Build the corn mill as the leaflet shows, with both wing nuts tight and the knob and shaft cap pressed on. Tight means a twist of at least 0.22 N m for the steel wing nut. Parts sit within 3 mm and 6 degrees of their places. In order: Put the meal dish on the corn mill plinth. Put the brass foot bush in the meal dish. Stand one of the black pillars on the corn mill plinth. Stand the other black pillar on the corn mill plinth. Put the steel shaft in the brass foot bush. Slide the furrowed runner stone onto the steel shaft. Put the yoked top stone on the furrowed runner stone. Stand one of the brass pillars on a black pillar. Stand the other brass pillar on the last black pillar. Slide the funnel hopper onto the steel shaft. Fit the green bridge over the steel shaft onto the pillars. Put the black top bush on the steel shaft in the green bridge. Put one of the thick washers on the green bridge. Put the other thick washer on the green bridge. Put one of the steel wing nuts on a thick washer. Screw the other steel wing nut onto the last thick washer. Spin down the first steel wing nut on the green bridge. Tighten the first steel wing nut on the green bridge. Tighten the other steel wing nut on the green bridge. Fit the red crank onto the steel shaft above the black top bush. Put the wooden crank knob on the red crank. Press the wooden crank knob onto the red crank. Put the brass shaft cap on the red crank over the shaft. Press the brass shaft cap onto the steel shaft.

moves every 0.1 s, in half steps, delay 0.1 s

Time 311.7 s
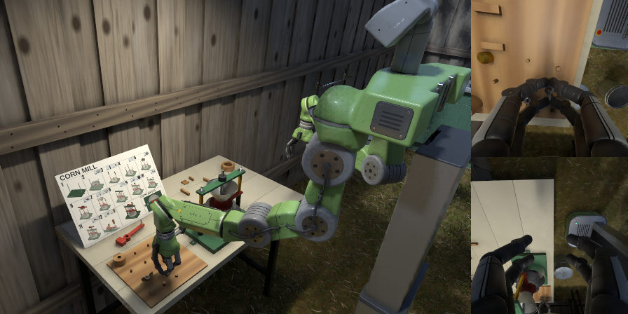C528 R586670584491599490575500434053t518465646i518535646m482535646r482465646e616624519 L456720457500600500580500440000t519505646i518492646m482494645r482508645e526644428

hold
L518476510
L539452523500504500500
L555434533500506500500
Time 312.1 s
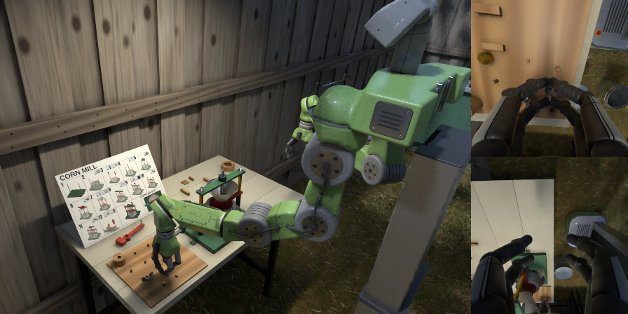C528 R586670584491599490575500434053t518465646i518535646m482535646r482465646e616624519 L457719458500600500580500440000t519505646i518492646m482494645r482508645e528644428

L563424539500506498500
L567420542500508498500
L565422547500508498500e532482503
L563426553500508498500e522482509
